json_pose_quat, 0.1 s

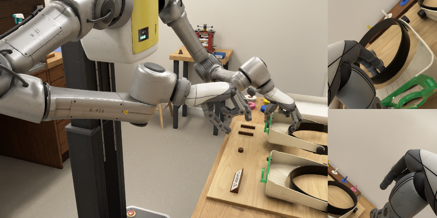R 482 -291 1122, 53 19 -82, 77 28 57, 24, tips 14 23 134, 16 79 136, 6 47 79, -11 44 71. L 587 119 932, 3 10 -99, -100 0 -3, 66, tips 12 -8 134, 26 -89 135, 7 -92 135, -11 -47 60. Base. Camera 571 -1009 1466, -33 85 -40, 93 36 0
{"right": {"position": [0.482, -0.291, 1.122], "rotation": [0.171, 0.546, 0.783, 0.243], "gripper": 0.024, "thumb": [0.014, 0.023, 0.134], "index": [0.016, 0.079, 0.136], "middle": [0.006, 0.047, 0.079], "ring": [-0.011, 0.044, 0.071]}, "left": {"position": [0.587, 0.119, 0.932], "rotation": [0.045, -0.706, 0.707, 0.027], "gripper": 0.066, "thumb": [0.012, -0.008, 0.134], "index": [0.026, -0.089, 0.135], "middle": [0.007, -0.092, 0.135], "ring": [-0.011, -0.047, 0.060]}, "base": [0.000, 0.000, 0.000]}

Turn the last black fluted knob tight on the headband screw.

{"right": {"index": [0.016, 0.078, 0.136], "middle": [0.007, 0.047, 0.079]}, "left": {"position": [0.587, 0.119, 0.928], "rotation": [0.046, -0.706, 0.707, 0.025], "gripper": 0.052, "thumb": [0.016, -0.056, 0.123], "index": [0.024, -0.065, 0.131], "middle": [0.006, -0.069, 0.130]}}
